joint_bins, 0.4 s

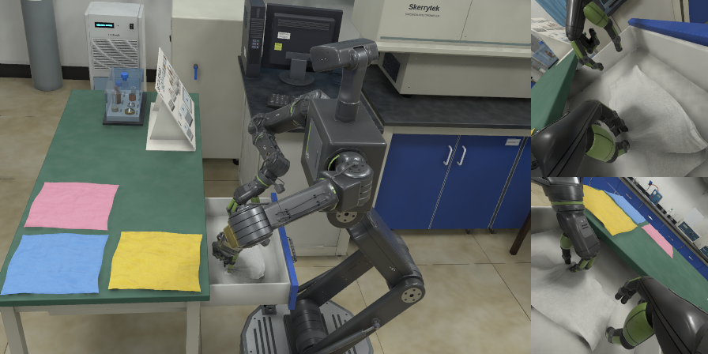R joints 37 45 -89 143 2 -94 84, 273 -106 774, -1 0 -100, 99 13 -1, 50, tips 15 14 124, 24 80 125, 6 80 126, -10 40 66, -21 39 60. L joints 86 28 -138 107 41 -9 29, 332 49 695, 0 0 -100, -8 100 0, 9, tips 14 -31 125, 24 -56 126, 6 -54 125, -10 -40 66, -21 -39 59. Torso joints 382. Base. Camera 494 1369 1918, -16 -82 -55, -99 13 9

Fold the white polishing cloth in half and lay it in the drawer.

128 128 128 128 128 128 128 133 128 128 128 128 128 128 128 128 128 128 128 128 128 128 128 128 126 129 127 129 127 129 0 128 122 128 128 133 127 128 133 128 128 128 128 128 128 128 128 128 128 128
